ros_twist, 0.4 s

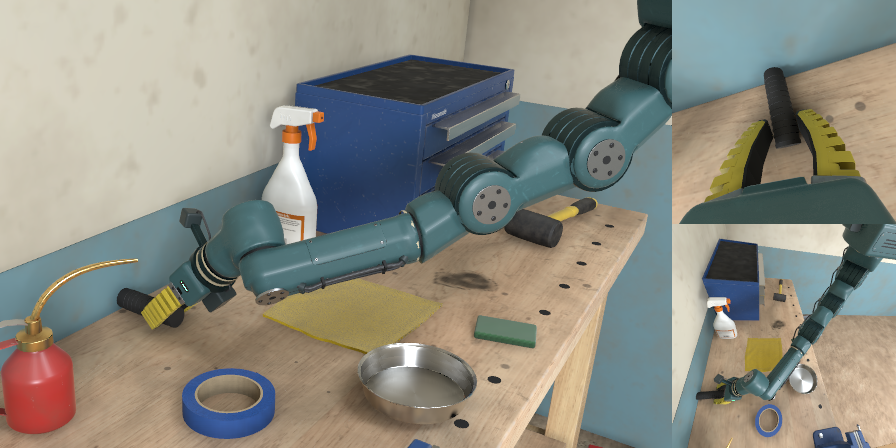R 576 348 838, 69 -3 -72, -4 -100 0, 36. Base. Camera -126 1119 1386, 45 -82 -36, -86 -50 6

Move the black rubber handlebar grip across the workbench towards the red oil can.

twist: {linear: {x: 0.000, y: -0.001, z: -0.002}, angular: {x: 0.00, y: 0.00, z: 0.00}}
gripper: {position: 0.018}
cmd_vel: {linear: {x: 0.000, y: 0.000}, angular: {z: 0.000}}
